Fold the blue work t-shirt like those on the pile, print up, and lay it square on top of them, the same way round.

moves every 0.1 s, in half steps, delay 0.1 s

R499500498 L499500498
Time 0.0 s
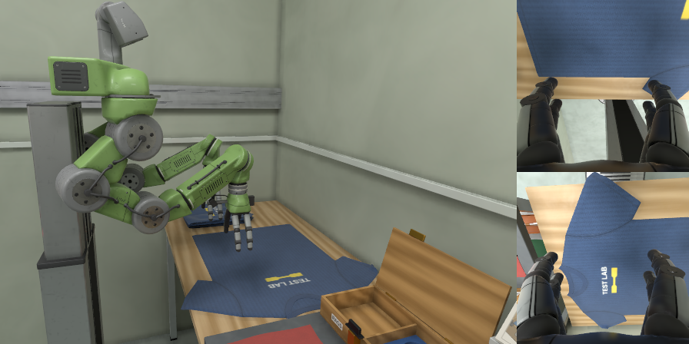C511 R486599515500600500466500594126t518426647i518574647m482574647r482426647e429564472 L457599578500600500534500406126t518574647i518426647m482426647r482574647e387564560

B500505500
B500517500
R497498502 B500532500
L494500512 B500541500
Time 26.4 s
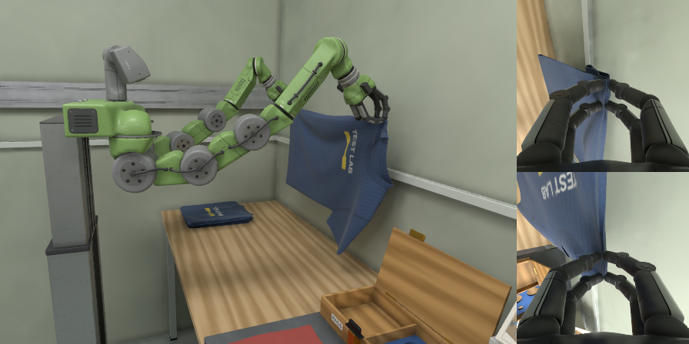C511 R591501523567570525565429526000t518491645i518508645m482508645r482493644e495511499 L538502665567571524566429525002t518512646i518494642m482493643r482510645e450513622

R497454500e501452502 L496454498e503454500
R496456498e501456502 L496456498e503456500
R496456498e501458502 L496456498e503456500
R494456499e503458500 L496456498e503458500
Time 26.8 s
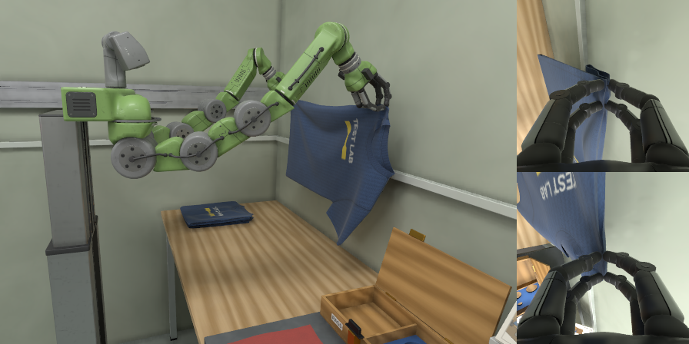C511 R592492523566571525566429526000t518491645i518508645m482508645r482493644e495502499 L538493665567571524566429525002t518512646i518494642m482493643r482510645e450504622

R494464499e504466502 L494462499e504466502
R494480499e506482501 L494478499e506482501
R496492498 Le506492501
hold
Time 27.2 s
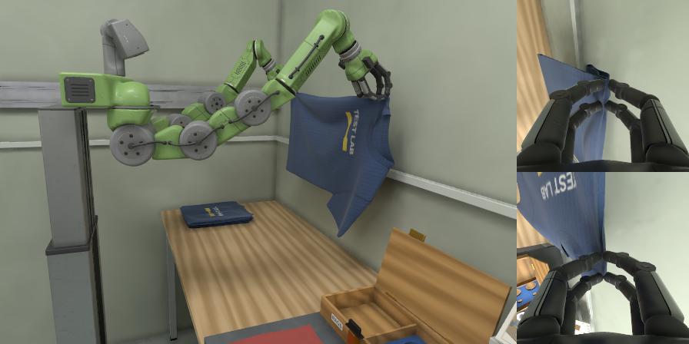C511 R591485523567570525566429526000t518491645i518508645m482508645r482493644e495496499 L538486665567570524566429525002t518512646i518494642m482493643r482510645e451498622

hold
hold
hold
hold
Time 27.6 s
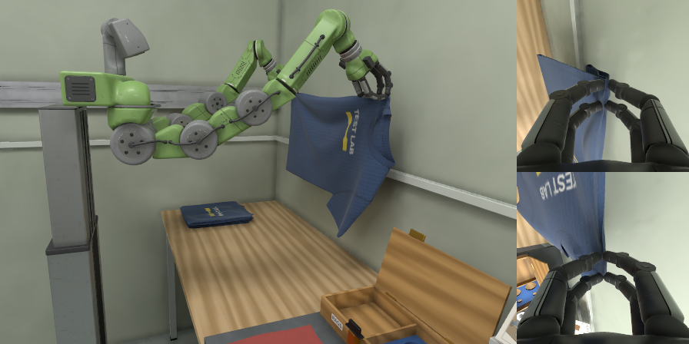C511 R592485523566571525566429526000t518491645i518508645m482508645r482493644e496496499 L538486665567571524566429525002t518512646i518494642m482493643r482510645e451498622

hold
hold
hold
hold
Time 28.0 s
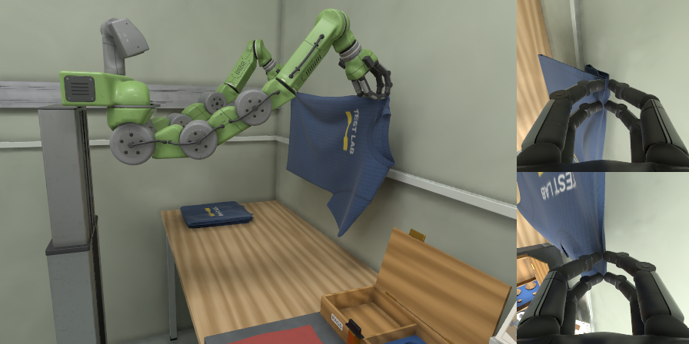C511 R591485523567570525566429526000t518491645i518508645m482508645r482493644e496496499 L538486665567571524566429525002t518512646i518494642m482493643r482510645e451498622

hold
hold
hold
hold
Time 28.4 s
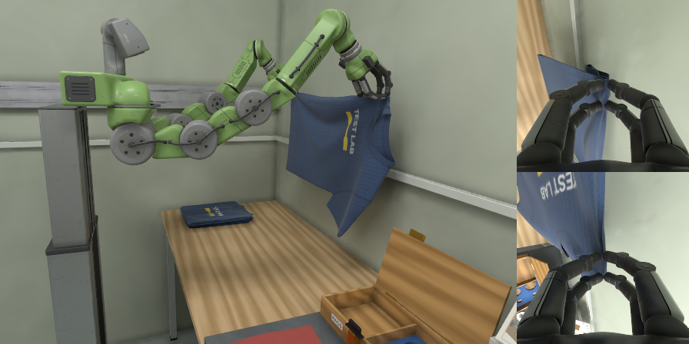C511 R591485523567570525566429526000t518491645i518508645m482508645r482493644e496496499 L538486665567571524566429525002t518512646i518494642m482493643r482510645e451497622

hold
hold
hold
R511524505502500496500 L510524503502500496500
R526550508503500490500 L525548507503500490500
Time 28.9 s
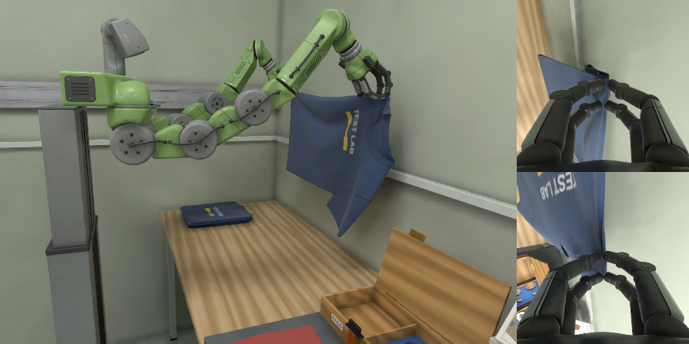C511 R592485523567570525565429526000t518491645i518508645m482508645r482493644e496496499 L538486665567570524566429525002t518512646i518494642m482493643r482510645e451497622

R533566511503500490500 L531564509503500490500
R530560510503500490500 L529560509505500489500
R520556507505500489500 L519556506505500489500
R511554505505500489500 L510552503503500488500
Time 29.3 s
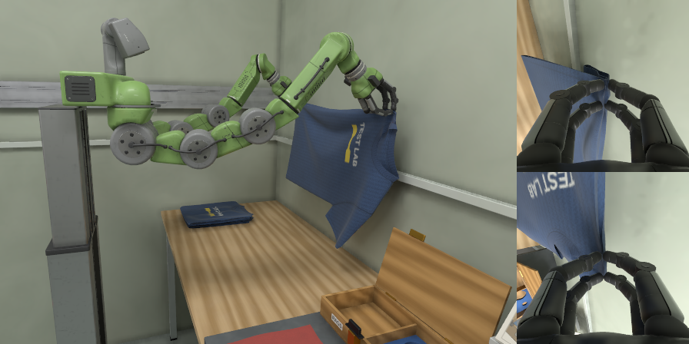C511 R599498525571565526561424524000t518491645i518508645m482508645r482493644e498508500 L545499667571565525561424523002t518513646i518494642m482493643r482510645e453511623

R506550501503500488500 L504548502503500488500
R503550500505500489500 L501550502503498490500
R500550500505502489500 L501550502503498490500
R500550500503502490500 L502548499505500489500
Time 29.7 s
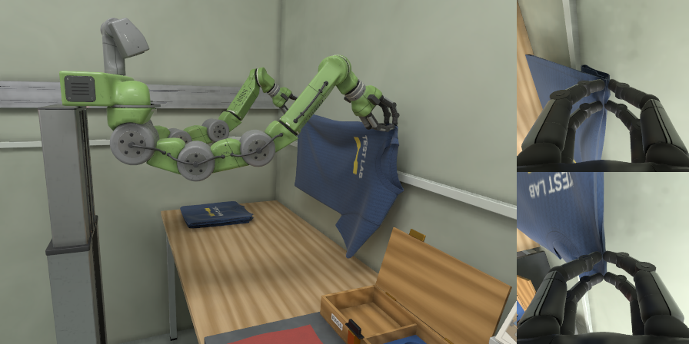C511 R601509526576559528555419522000t518492645i518508645m482508645r482493644e499524500 L547509668576559527555420522002t518513646i518495642m482493643r482510645e453526623

R500548500503500490500 L500548500505500489500
R493546498503500490500 L493546498503500490500
R465542486500500497500 L465542489499500498500
R435540476498500507500 L433538477498500507500
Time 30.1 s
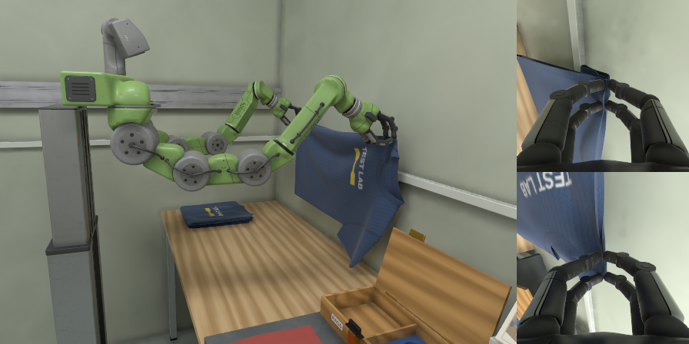C511 R601519526579554528550416520000t518492645i518508645m482508645r482493644e497538500 L547519668579554529550416520002t518513646i518495642m482493643r482510645e451539622

R413542469495500514500 L413542469497500512500
R408552468495500516500 L408552468493500515500
R416558470495500516500 L414558471493500515500
R428562473495500516500 L427562474495502516500
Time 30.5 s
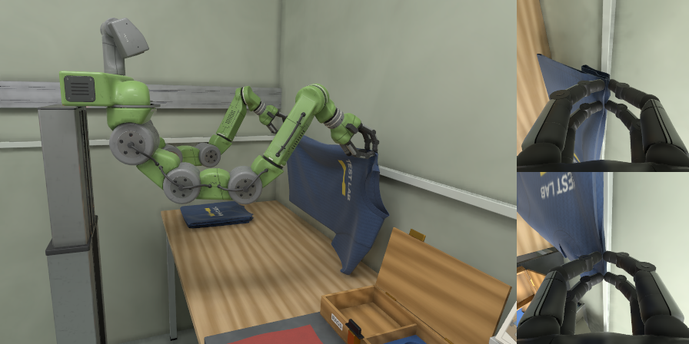C511 R584529520575561527556420522000t518492645i518508645m482508645r482493644e491551497 L530529662575560527556420522002t518513646i518495642m482493643r482510645e445551620

R436564477495500516500 L436566477495502516500
R440564479495500516500 L441566481493500518500
R442564478495500516500 L443564480493500518500
R442564478495500516500 L443562480495500516500
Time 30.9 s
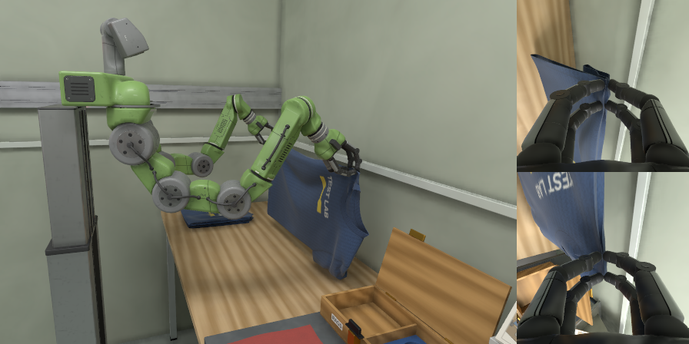C511 R571543515569568525564427525000t518492645i518508645m482508645r482493644e483561495 L517543657568569525564427525002t518513646i518495642m482493643r482510645e437561617

R440564479495500516500 L440562479495500516500
R440562479495500516500 L440564479495500516500i500527484
R439562478495500516500 L439564478493500515500
R437562479496500515500e451530491 L437564479495500514500
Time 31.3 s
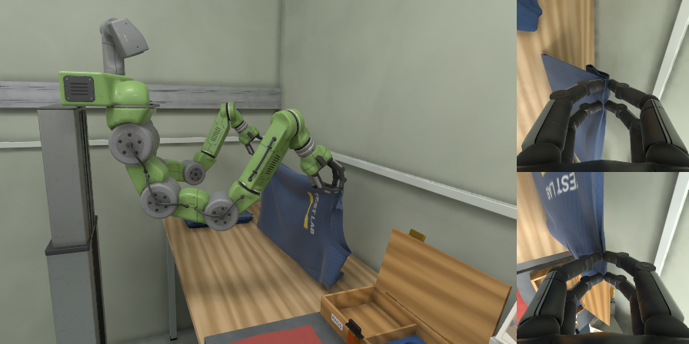C511 R559556511561576522571435528000t518491645i518508645m482508645r482493644e475569493 L505556653561576522571435527002t518512646i518494643m482493644r482510645e430569613

R436562477495500514500e444530491 L435562478495500514500e475516486
R433562477495500514500e466518495 L433562477495500514500e453528473
R433564477495500514500 L433564477495500514500m500529482
R439558478497500512500 L437558479495500514500
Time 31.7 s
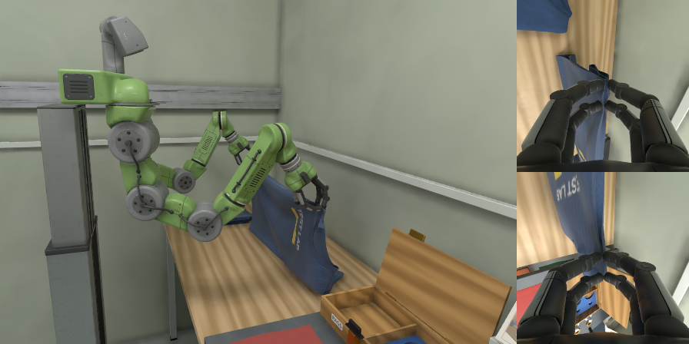C511 R546569506554582519576442530000t518491645i518507645m482508645r482493644e464577491 L492569648555581520576442529002t518512646i518494643m482493644r482510645e420577607

R459538485497500510500 L461536487
R484514495 L484514495r500468480
Li500528483
hold
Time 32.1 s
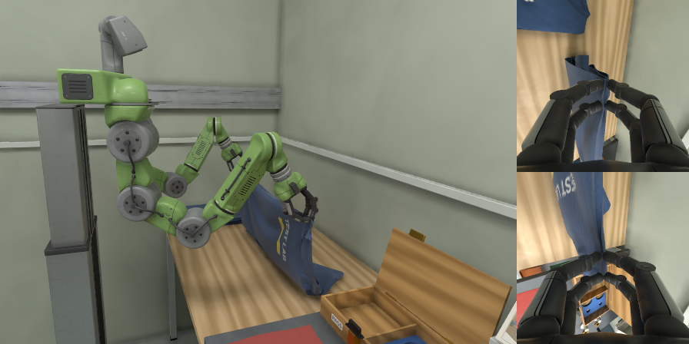C511 R539576504551584518579446530000t518491645i518507644m482508645r482493644e457581490 L485576646551584518578446530002t518512646i518494643m482493644r482510645e413581603

R499498498 L500498500500500503500
hold
hold
L496498498
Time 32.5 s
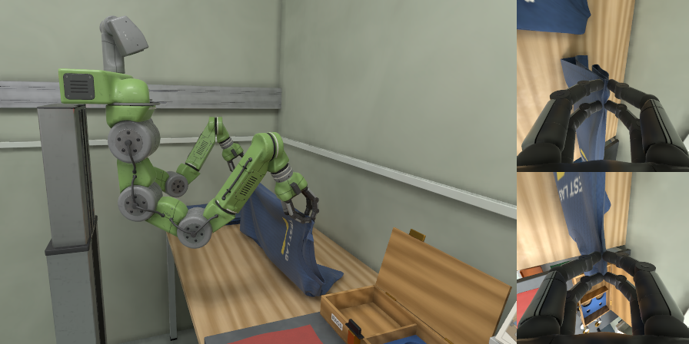C511 R539576504550585518579447530000t518491645i518507644m482508645r482493644e457581490 L485576646550585518579447531002t518512646i518494643m482493644r482510645e413580603

hold
hold
hold
hold
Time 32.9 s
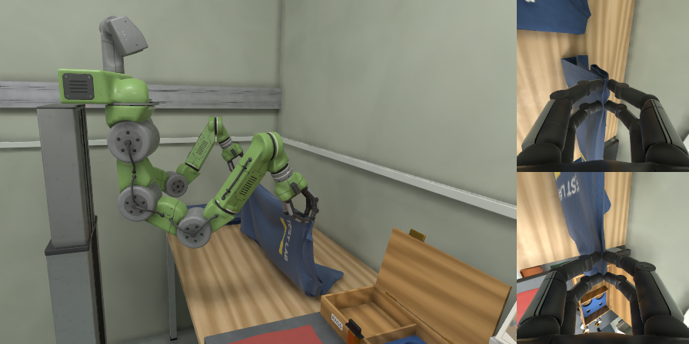C511 R539576504550585518579447530000t518491645i518507644m482508645r482493644e457581490 L485576646550585518579447531002t518512646i518494643m482493644r482510645e413580603

hold
hold
hold
hold
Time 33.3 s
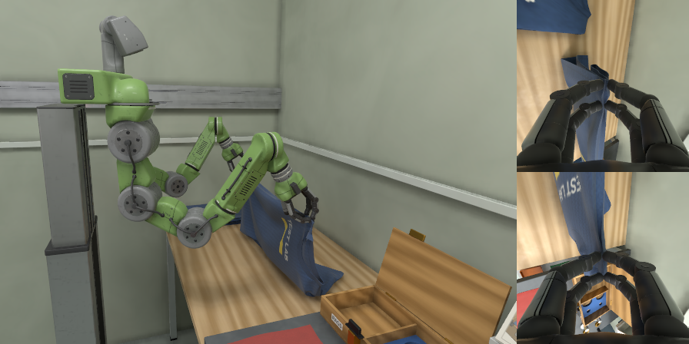C511 R539576504550585518579447530000t518491645i518507644m482508645r482493644e457581490 L485576646550585518579447531002t518512646i518494643m482493644r482510645e413580603

hold
hold
hold
hold
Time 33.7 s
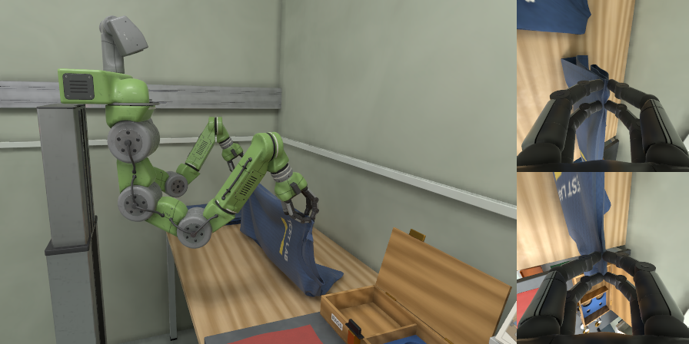C511 R539576504550585518579447530000t518491645i518507644m482508645r482493644e457581490 L485576646550585518579447531002t518512646i518494643m482493644r482510645e413580603

hold
hold
hold
hold
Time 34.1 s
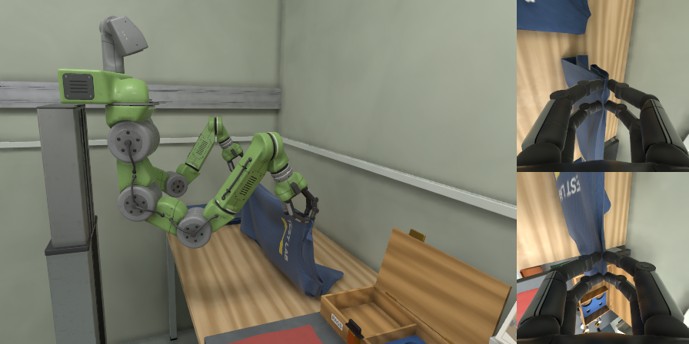C511 R539576504550585518579447530000t518491645i518507644m482508645r482493644e457581490 L485576646550585518579447531002t518512646i518494643m482493644r482510645e413580603

hold
hold
R470524490499500506500 L470524490498500504500
R443548480495500511500e475514496 L441548481497500510500e449516468
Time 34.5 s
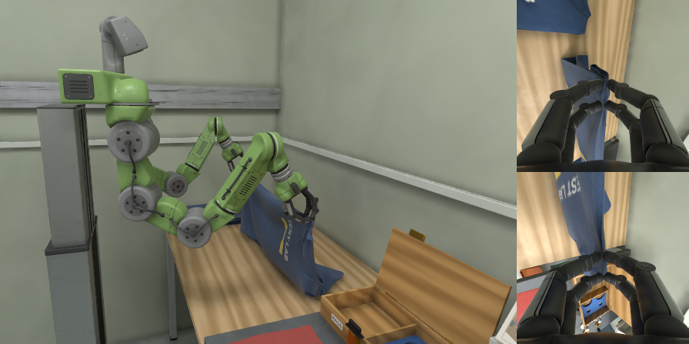C511 R539576504550585518579447531000t518491645i518507644m482508645r482493644e457581490 L485576646550585518579447530002t518512646i518494643m482493644r482510645e413580603

R427560474495500514500 L427560474495500514500
R430556475495500511500 L428556476495500514500
R431560476495500514500 L433558477495500514500
R436560477496500515500 L436560477495500514500
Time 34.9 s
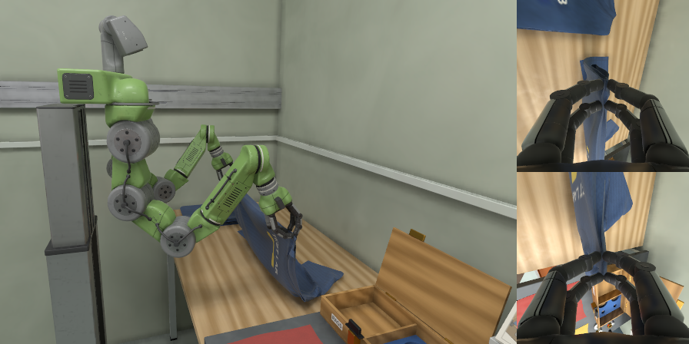C511 R524588499543589515583454532000t518491645i518507644m482508645r482493644e447588488 L470588641542589516583455532002t518512646i518494643m482492644r482510645e402584595

R439560478496500515500 L437560479495500514500
R440558479495500514500t500522488 L439556480495500514500
R440556479495500514500 L440554479495500514500
R442554478495500514500 L443554480495500514500
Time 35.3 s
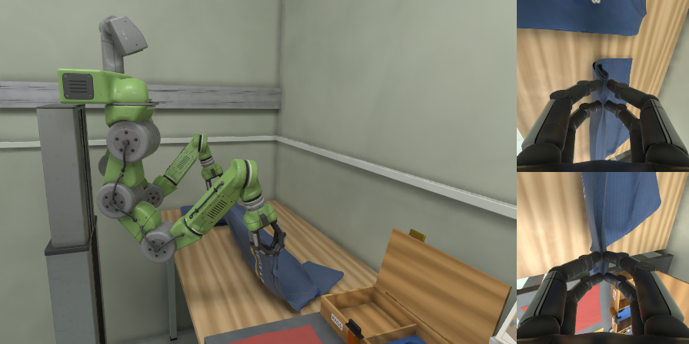C511 R512600494534593512587464533000t518491645i518507644m482508645r482493644e434592487 L458600636534593512587464533002t518512646i518493644m482492644r482510645e392588587

R443552480495500514500 L444554481495500514500i500529482
R444554481495500514500 L444554481495500514500
R447554482495500511500r500530481 L446554480497500512500
R447554482495500511500 L447554482497500512500
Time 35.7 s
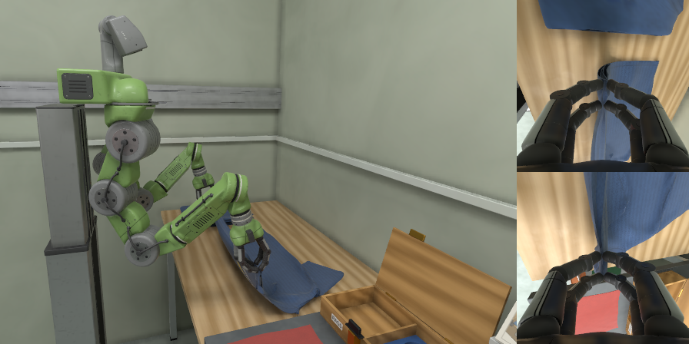C511 R500612490526596509590473535000t518491645i518507644m482508645r482493644e422595487 L446612632526596509590473534002t518511646i518493644m482492644r482509645e384590580

R448552483495500511500 L450552482497500512500
R451550484497500512500 L450550482495500511500
R453550483497500512500 L451548484495500511500
R454546484495500511500 L454546484497500512500
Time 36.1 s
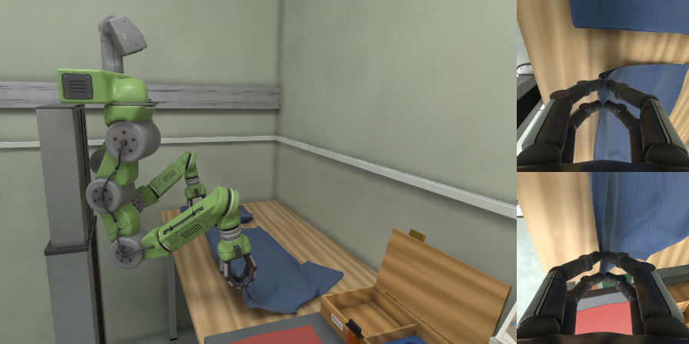C511 R490623486518598507592481535000t518491645i518507644m482508645r482493644e412597488 L436623628518598506592481535002t518511646i518493644m482492644r482509645e377591573

R458544486494500512500 L458542486497500512500
R461540487494502512500 L461540487497500512500
R463536487495502511500 L463536487497500510500e487512482
R466532488499500508500 L466534488497500510500
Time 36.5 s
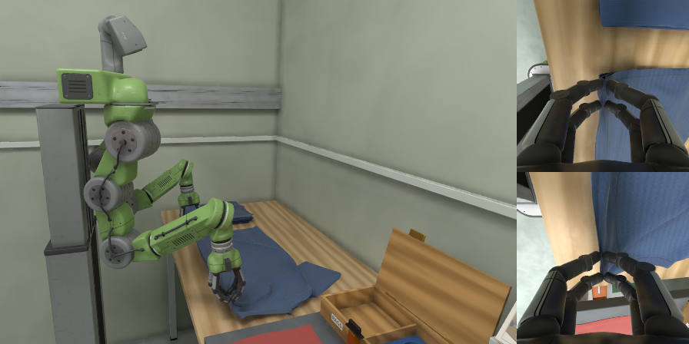C511 R481632483510599503593489535000t518491645i518507644m482508645r482493644e405598489 L427632625510599504593489535002t518511645i518493644m482492645r482509645e373592567

R467532489498500507500 L469530488498500507500
R470528490498500507500 L470528490498500507500
R471528491496500508500 L471528491498500507500
R473526490496500508500 L474526492499500508500
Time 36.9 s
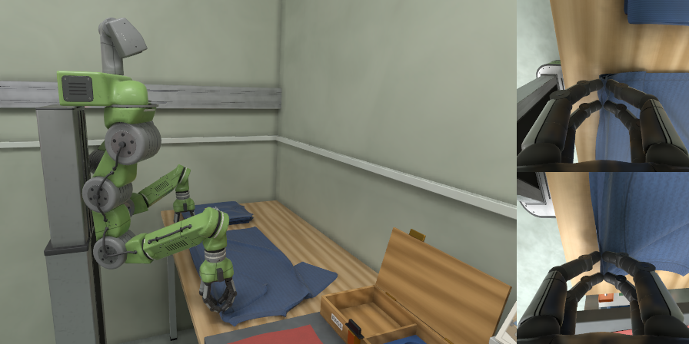C511 R475638481505600502593494535000t518491645i518507644m482508645r482493644e399599490 L421638623505600502593494536002t518511645i518493644m482492645r482509645e371593564

R477522492498500507500 L476524490499500508500
R480520493498500507500e492498503 L480520493498500507500e497508492
R486512495 L486512495498500504500
hold
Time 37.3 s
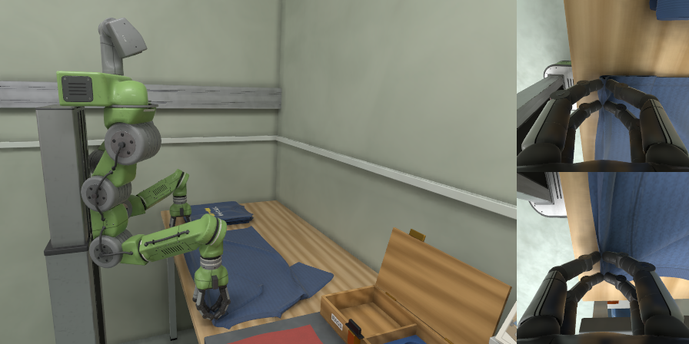C511 R470643479500600500593500536000t518491645i518507644m482508645r482493644e396599491 L416643621501600500593499536002t518511645i518493644m482492645r482509645e369594561

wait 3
R500500500
R503502500 L503500500
R504502499 L506500501
Rm500469480
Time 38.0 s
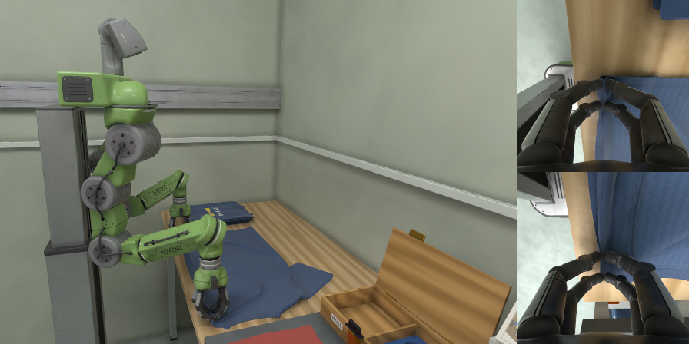C511 R470643479500600500593500536000t518491645i518507644m482508645r482493644e396599491 L416643621500600500593500536002t518511645i518493644m482492645r482509645e369594561

hold
R500500500
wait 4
Rt500518490i500475486m500474485r500525486 Lt500481490i500525485m500525485r500474485
Rt500506496i500491495m500490494r500509495 Lt500493496i500509495m500510495r500490494
Rt500494500i500507501m500506500r500493501 Lt500504501i500493501m500494501r500505501
Rt500491501i500512502m500510501r500489502 Lt500507501i500490502m500490502r500509502
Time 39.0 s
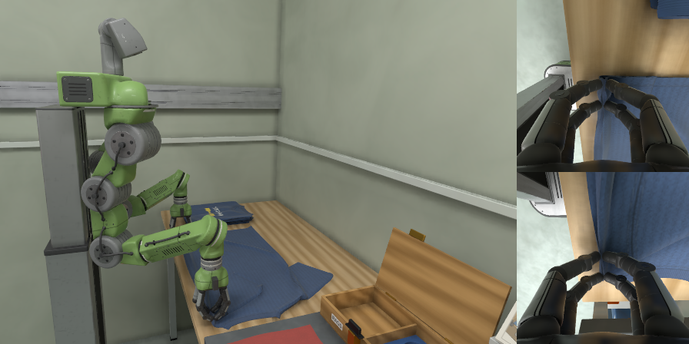C511 R470643479500600500593500536001t518490645i518507644m482509645r482493644e397599491 L417643621500600500593500536004t518511645i518492644m482492645r482510645e370594562

Rt500491502i500513503m500511503r500488503 Lt501508501i500489502m500489502r500509502
R500500500t500496501i500507502m500507502r500493502 Lt501505501m500493501
Rm500502501 Lt500501500i500498500m500498500r500502500
Rt500499500i500501500m500501500r500499500 Lt500501500i500499500m500499500r500502500
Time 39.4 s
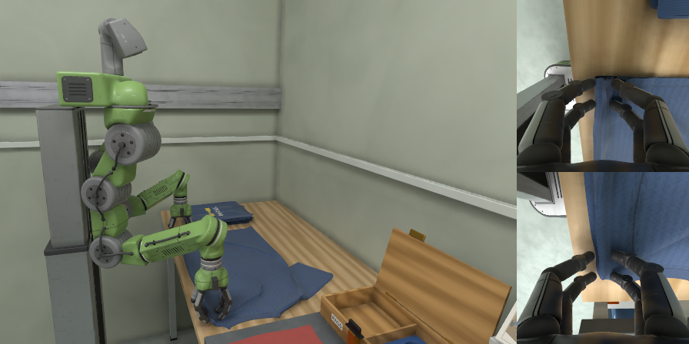C511 R470643479500600500593500536021t518481646i518519647m482519647r482481647e397599491 L417643621500600500593500536022t519519647i518481646m482481646r482518647e370594562

Rt500495500i500505500m500505500r500495500 Lt500504500i500496500m500495500r500505500
hold
Lt500503500m500497500
Ri500501500m500501500
Rt500494500i500506500m500506500r500494500 Lt500506500i500494500m500494500r500506500
hold
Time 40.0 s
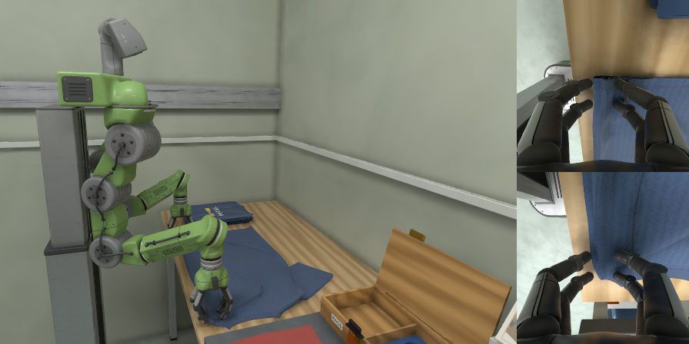C511 R470643479500600500593500536031t518476646i518523647m482523647r482477647e397599491 L417643621500600500593500536030t519523647i518477646m482477646r482523647e370594562

Rt500496500
hold
hold
R500484500 L500484500
